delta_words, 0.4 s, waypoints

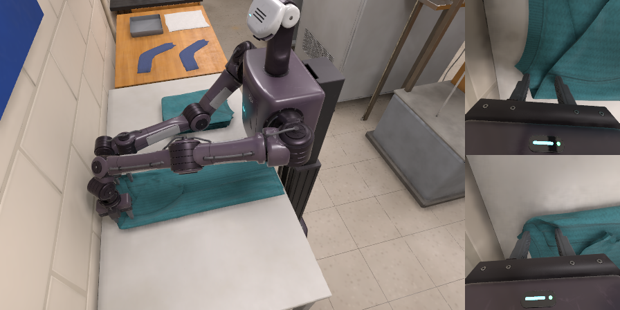R -460 962 678, 4 100 1, 97 -4 25, 45. L -419 962 506, 3 100 1, 97 -4 24, 45. Base. Camera 987, -1 76 65, 100 1 0

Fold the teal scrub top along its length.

R down 6 L right 1 down 5 away 1 B500500500
